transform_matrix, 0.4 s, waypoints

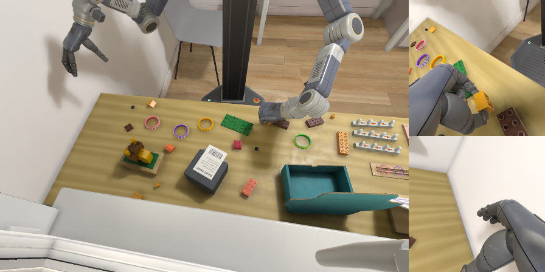R 409 -546 1029, 10 0 -99, 68 -73 7, 96, tips 15 -12 123, 21 106 124, 4 106 125, -13 107 122, -28 104 102. L 476 116 805, -10 5 -99, 42 91 0, 14, tips 15 -27 124, 15 -69 125, 7 -44 65, -10 -41 58, -21 -40 53. Base. Camera 967 -60 1521, -49 -9 -87, -7 100 -7
right matrix: 0.724 0.682 0.100 0.409 0.686 -0.728 -0.001 -0.546 0.073 0.069 -0.995 1.029; gripper: 0.096; thumb: 0.015 -0.012 0.123; index: 0.021 0.106 0.124; middle: 0.004 0.106 0.125; ring: -0.013 0.107 0.122; little: -0.028 0.104 0.102
left matrix: -0.901 0.422 -0.101 0.476 0.419 0.907 0.048 0.116 0.112 0.001 -0.994 0.805; gripper: 0.014; thumb: 0.015 -0.027 0.124; index: 0.015 -0.069 0.125; middle: 0.007 -0.044 0.065; ring: -0.010 -0.041 0.058; little: -0.021 -0.040 0.053
base: 0.000 0.000 0.000

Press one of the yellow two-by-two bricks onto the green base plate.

right matrix: 0.724 0.682 0.101 0.409 0.686 -0.728 -0.002 -0.546 0.073 0.071 -0.995 1.029
left matrix: -0.897 0.422 0.133 0.502 0.417 0.907 -0.064 0.116 -0.148 -0.002 -0.989 0.815; gripper: 0.000; thumb: 0.016 -0.037 0.121; index: 0.017 -0.058 0.122; middle: 0.007 -0.045 0.063; ring: -0.010 -0.042 0.056; little: -0.022 -0.042 0.051
